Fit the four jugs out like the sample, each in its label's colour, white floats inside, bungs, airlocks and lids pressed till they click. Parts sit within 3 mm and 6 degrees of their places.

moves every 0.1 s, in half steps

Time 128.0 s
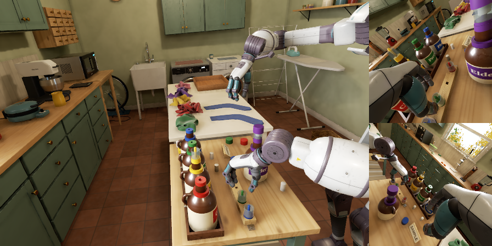C525 R560586506499600499416498445041t522527653i534589655m509588654e646538617 L544647413500600500580500440049t521477653i534407655m509407654e661599339

L502508500
hold
L500502500
hold
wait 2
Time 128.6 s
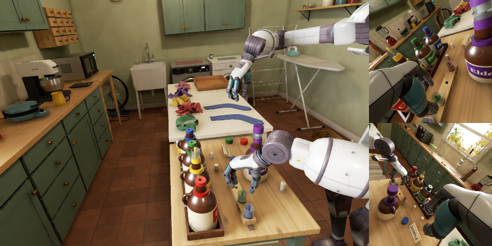C525 R560586506499600499416499445041t522527653i534589655m509588654e646538617 L544648413500600500580500440049t521477653i534407655m509407654e661600339

L500522500t500496500i500504500m500503500
L500542502t500495500i500505500m500505500
L502554501t500495500i500506500m500505500
L500548500t500495500i500506500m500505500
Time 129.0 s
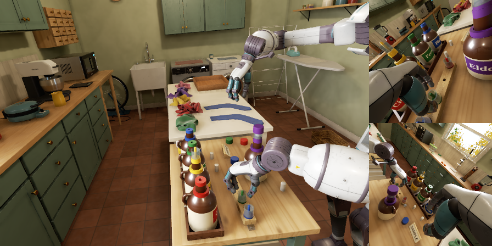C525 R560586506499600499416499445041t522527653i534589655m509588654e646538617 L544656413500600500580500440040t521472653i534413655m509412654e662602341

L500536500t500496500i500506500m500505500
L500524500t500496500i500506500m500505500
L500508500t500496500i500506500m500505500
Lt500495500i500506500m500505500
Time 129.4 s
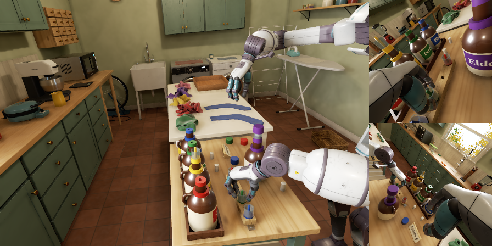C525 R560586506499600499416499445041t522527653i534589655m509588654e646538617 L544660413500600500580500440030t521469654i534419655m509418654e663603342

Lt500500499i500500499m500505500
Lm500505500
Lt501491498i499506499m500502499
Lt502478495i498512498m500506497
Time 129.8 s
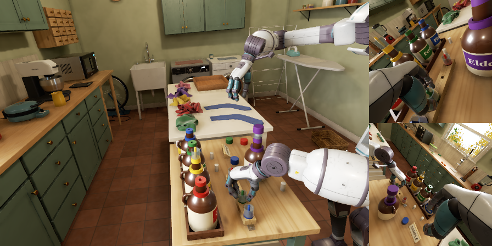C525 R560586506499600499416499445041t522527653i534589655m509588654e646538617 L544660413500600500580500440028t521469653i534420655m509421655e663603342

Lt502476494i498512497m500507496
Lt502476494i498513496m499509496
Lt502476493i498514496m499510496
hold
